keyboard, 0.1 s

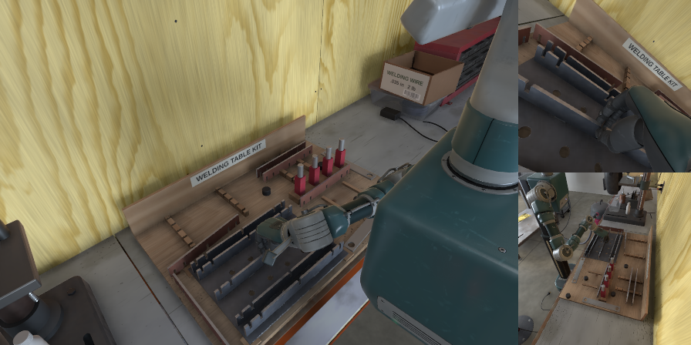R -19 687 529, -10 99 10, -64 -14 76, 1, tips 14 40 124, 23 55 125, 6 55 125, -10 43 56, -22 41 51. Base. Camera 749, -4 62 79, 100 6 0

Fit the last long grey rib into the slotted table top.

> f2 x1
